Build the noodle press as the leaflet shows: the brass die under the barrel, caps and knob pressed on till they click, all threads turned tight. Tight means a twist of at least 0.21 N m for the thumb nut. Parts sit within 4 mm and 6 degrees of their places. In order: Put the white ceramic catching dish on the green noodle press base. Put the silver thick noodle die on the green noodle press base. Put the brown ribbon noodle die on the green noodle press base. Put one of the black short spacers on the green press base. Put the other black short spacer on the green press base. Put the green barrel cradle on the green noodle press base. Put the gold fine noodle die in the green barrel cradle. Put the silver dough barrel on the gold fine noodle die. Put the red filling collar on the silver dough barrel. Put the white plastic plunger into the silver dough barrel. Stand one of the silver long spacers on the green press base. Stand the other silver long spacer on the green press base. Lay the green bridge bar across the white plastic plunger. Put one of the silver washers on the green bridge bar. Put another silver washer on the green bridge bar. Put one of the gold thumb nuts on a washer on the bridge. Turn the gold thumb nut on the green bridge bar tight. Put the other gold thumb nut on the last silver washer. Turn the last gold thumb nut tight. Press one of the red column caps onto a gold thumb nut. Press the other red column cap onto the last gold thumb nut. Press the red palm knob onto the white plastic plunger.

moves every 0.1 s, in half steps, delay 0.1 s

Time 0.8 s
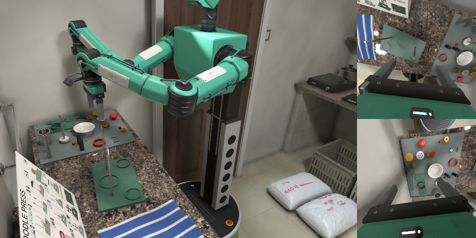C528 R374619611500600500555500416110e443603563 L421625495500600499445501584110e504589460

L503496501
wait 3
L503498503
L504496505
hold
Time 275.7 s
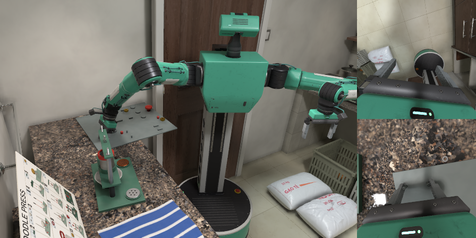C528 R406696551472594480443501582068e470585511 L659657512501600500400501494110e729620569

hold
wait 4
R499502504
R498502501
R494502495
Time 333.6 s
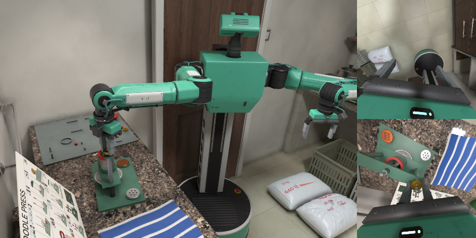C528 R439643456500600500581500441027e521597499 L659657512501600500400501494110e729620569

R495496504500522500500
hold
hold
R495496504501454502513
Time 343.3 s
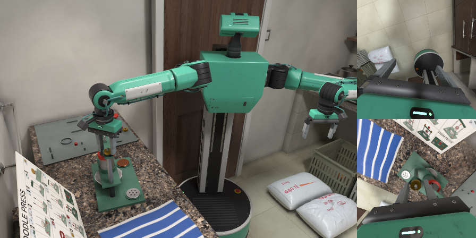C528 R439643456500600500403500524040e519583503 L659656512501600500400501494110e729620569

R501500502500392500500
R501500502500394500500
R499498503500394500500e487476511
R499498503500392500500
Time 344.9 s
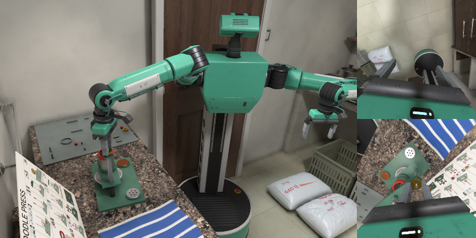C528 R439643456499600500477500403027e515571508 L659657512501600500400501494110e729620569

R499500503500608500500
R499498503500608500500
R498498501500606500500
R496498501500602500500
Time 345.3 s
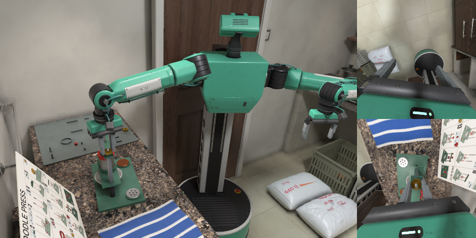C528 R439643456500600500413500450027e517577505 L659657512501600500400501494110e729620569

R496498501498578501500e502516493
R496498501498550501500
R496498499499538503500
R496498499501536502500
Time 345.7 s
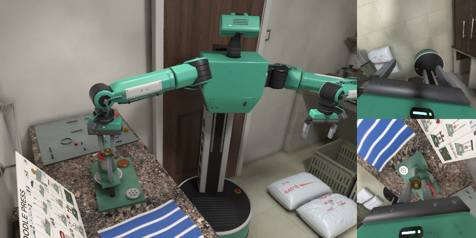C528 R439643456500600500400500501027e518581504 L659657512501600500400501494110e729620569

R496498499500534500500
R494498500499540503500
R494498500499566503500
R494498500499588503500
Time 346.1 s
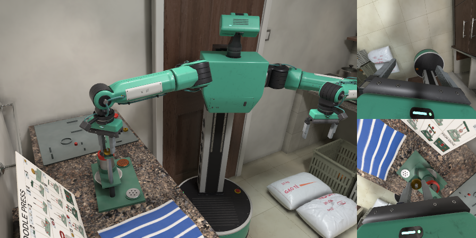C528 R440643456500600500405500532027e519583503 L659657512501600500400501494110e729620569

R494498500499574503500
R494498500499550503500
R492498500499538503500
R492498502499536503500
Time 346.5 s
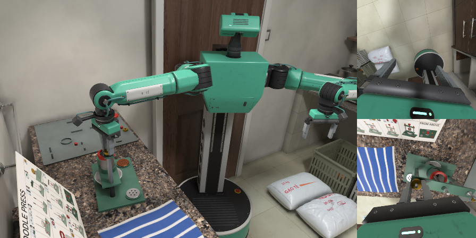C528 R440643456501600500432500574027e520586502 L659657512501600500400501494110e729620569

R492498502499534503500
R492498502501540502500
R492498502501566502500
R492498502499592503500e499510496
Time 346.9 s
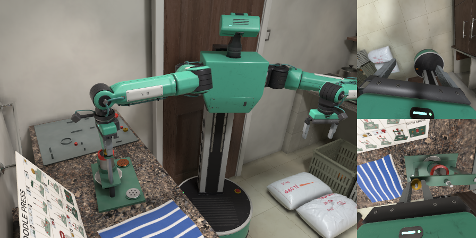C528 R440643456501600500458500591027e520588501 L659657512501600500400501494110e729620569

R492498502501604502500
R492498502501608502500
R490498503501608502500
R491498505501608502500
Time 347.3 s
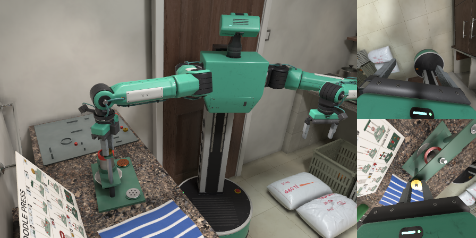C528 R440643456500600500535500594027e521590501 L659657512501600500400501494110e729620569

R491498505501608502500
R491498505501608502500
R494498506501608502500
R494496506501608502500
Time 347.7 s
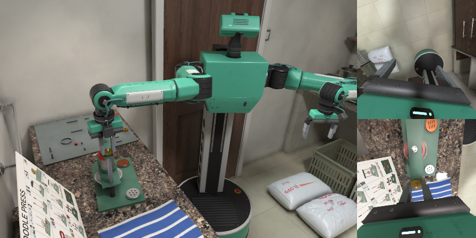C528 R440643456500600500592500539027e521594500 L659657512501600500400501494110e729620569

R494496506501608502500
R494496506501608502500
R494496508501608502500e495508497
R496496508500600500500
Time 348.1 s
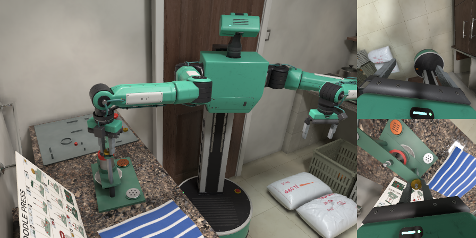C528 R439643456500600500592500460027e521597499 L659657512501600500400501494110e729620569

R496496508500564500500
hold
hold
hold
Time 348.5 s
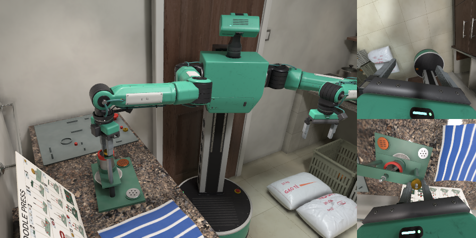C528 R439643456500600500570500428027e521598499 L659657512501600500400501494110e729620569

R499498504
hold
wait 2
R497498505500454500513
R495496506501410502500
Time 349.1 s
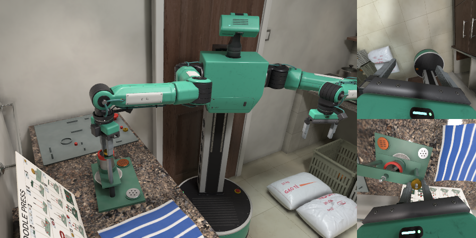C528 R439643456500600500573500431029e521598499 L659657512501600500400501494110e729620569

R497496505501392502500
R499498503502392499500
R499500503502392499500
R499500503500394500500
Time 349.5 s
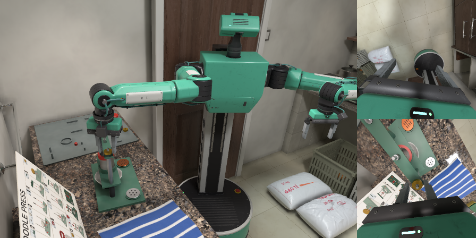C528 R439643456500600500600500505040e521596499 L659657512501600500400501494110e729620569

R499498503500394500500e497484503
R499498503500392500500
R499498503500392500500
R499500503500392500500
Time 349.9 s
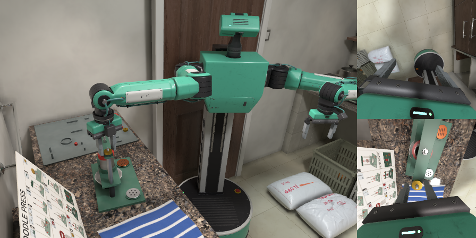C528 R439643456500600500565500576040e521593500 L659657512501600500400501494110e729620569

R499498503500392500500
R499498503500392500500
R499498503500392500500e495480506
R499498503500394500500
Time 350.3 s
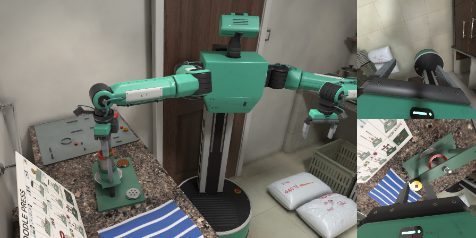C528 R439643456500600500479500598040e520589501 L659657512501600500400501494110e729620569

R499498504500394500500
R499500503500392500500
R499500503500392500500
R499498503500392500500
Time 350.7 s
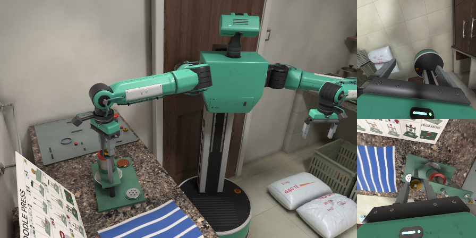C528 R439643456500600500414500552040e519585502 L659657512501600500400501494110e729620569

R499498503500394500500
R499498503500394500500
R499498503500392500500e488476508
R501498502500392500500
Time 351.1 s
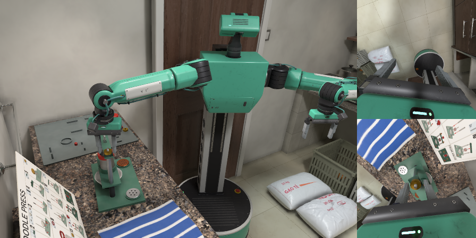C528 R439643456500600500401500483040e519582503 L659657512501600500400501494110e729620569

R501498502500392500500
R499498503500392500500
R499498503500394500500
R499500503502394499500
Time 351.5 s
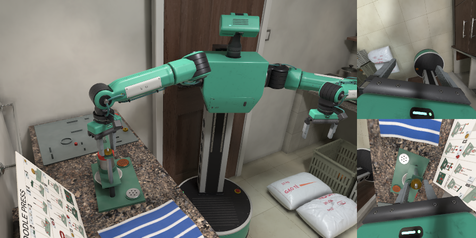C528 R439642456499600500445499416040e517576506 L659657512501600500400501494110e729620569

R499500503500392500500
R499498503500398500500
R499498503500438500500
R499498503500480500500
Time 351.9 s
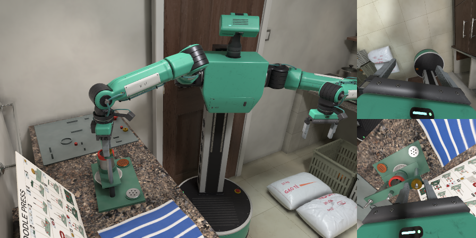C528 R439643456499600500517500401040e514571508 L659656512501600500400501494110e729620569

hold
hold
R499498503500546500460
R499498503500590500500
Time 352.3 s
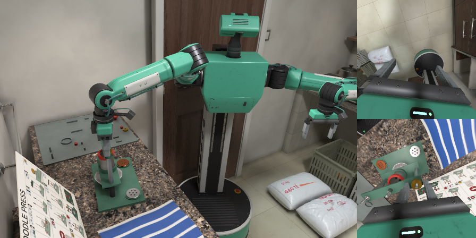C528 R439643456499600500516500401040e514570508 L659657512501600500400501494110e729620569

R501500502499606498500
R499500503500608500500
R499500503500608500500
R499500503498608501500e505522490
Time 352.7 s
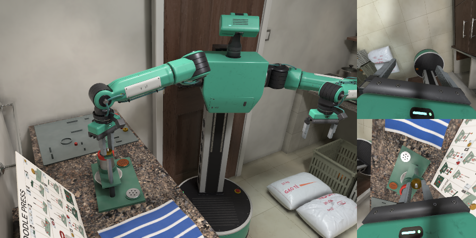C528 R439643456500600500432500426027e517577505 L659656512501600500400501494110e729620569

R498500501498608501500
R498500501498608501500
R496500501498608501500
R496500499500602500500
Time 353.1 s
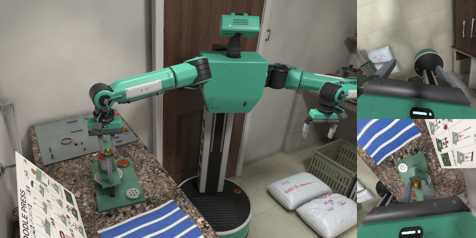C528 R439643456500600500401500489027e518580504 L659657512501600500400501494110e729620569

R496500499501578502500
R494500500499550503500
R494500500499538503500
R494500500499536503500
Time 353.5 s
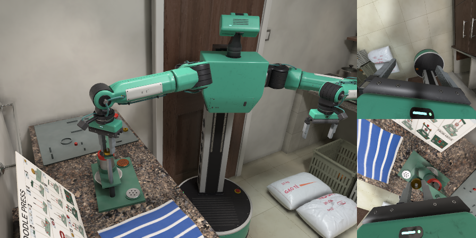C528 R440643456500600500408500540027e519584503 L659657512501600500400501494110e729620569

R494500500499536503500
R494498500499540503500
R492498500499564503500
R492498500499592503500
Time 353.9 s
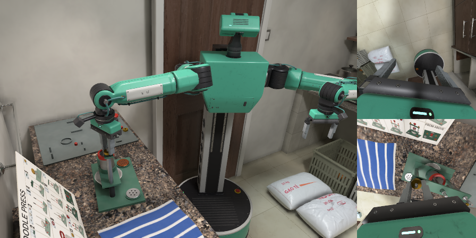C528 R440643456500600500426500567027e520586502 L659657512501600500400501494110e729620569

R492498500499606503500
R492498500499604503500
R492498502501578502500
R490498503501550502500
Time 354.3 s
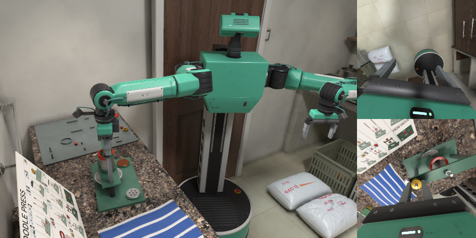C528 R440643456500600500491500600027e521590501 L659657512501600500400501494110e729620569

R490498503501538502500e496502499
R490498503501538502500
R490498503501536502500
R497500503500488500500
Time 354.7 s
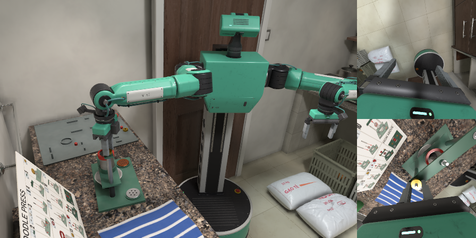C528 R440643456500600500520500598027e521591501 L659657512501600500400501494110e729620569

hold
hold
hold
hold
R495500504500518500500
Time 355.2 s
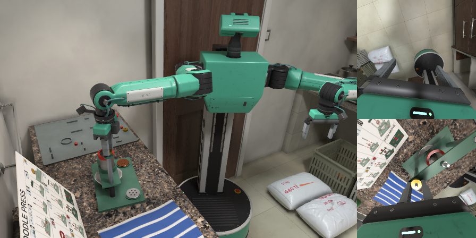C528 R440643456500600500512500599027e521590501 L659657512501600500400501494110e729620569

R495500504500534500500
R497500503500526500500
hold
hold
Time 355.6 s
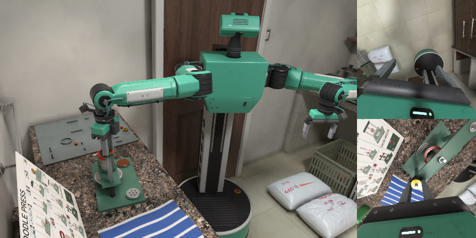C528 R440643456500600500528500596027e521591500 L659657512501600500400501494110e729620569

R497500503500518500500
R497500503500532500500
R497500503500524500500
hold
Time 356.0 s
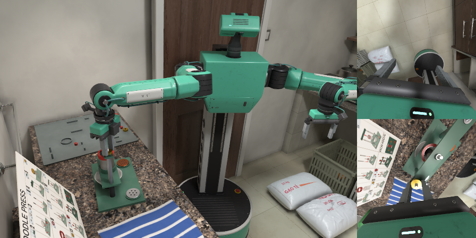C528 R440643456500600500541500591027e521592500 L659657512501600500400501494110e729620569

hold
R497500503500508500500
R497500503500514500500
hold
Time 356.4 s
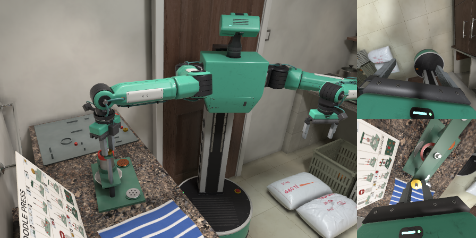C528 R440643456500600500545500590027e521592500 L659657512501600500400501494110e729620569

hold
R497500503500502500522
hold
hold
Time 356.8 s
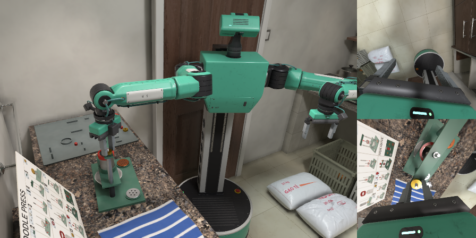C528 R440643456500600500547500588049e521592500 L659657512501600500400501494110e729620569

hold
R499496503
R499478504
R499458504
R500436513
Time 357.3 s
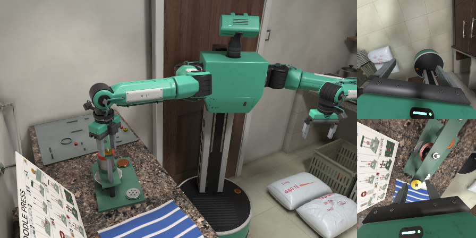C528 R440640456500600500547500588049e520590501 L659657512501600500400501494110e729620569

R501426525
R507440556
R512466586
R515498600
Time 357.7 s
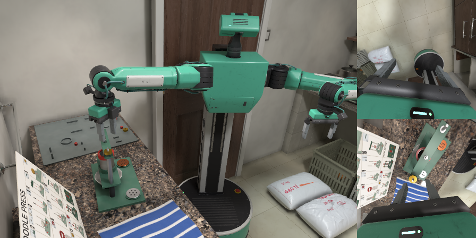C528 R440628462500600500547500588049e523584503 L659656512501600500400501494110e729620569

R511524603e545496509
R511538603e540502508
R511542603e535506506
R510542604e528508504
